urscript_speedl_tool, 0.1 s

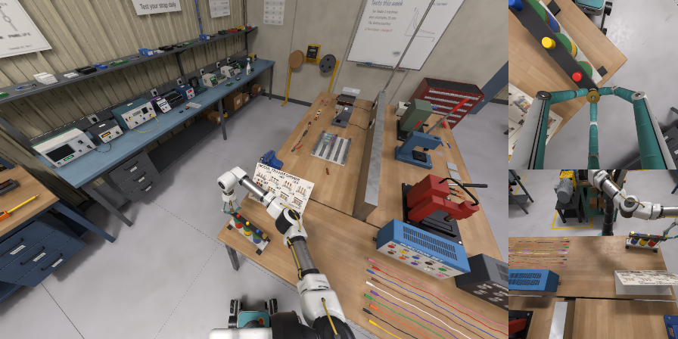R -142 962 545, 0 100 0, -95 0 30, 23, tips 0 -18 199, 16 8 199, -15 10 199. Base. Camera 1136, 0 73 68, 100 0 0

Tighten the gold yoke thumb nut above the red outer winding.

speedl(in_tool([0.000, 0.000, 0.000, 0.00, 0.00, -1.49]), a=5)
rq_move(216)
set_thumb([0.000, -0.009, 0.003])
set_index([0.000, 0.000, 0.000])
set_middle([-0.007, 0.009, 0.001])
set_base([0.000, 0.000, 0.00])
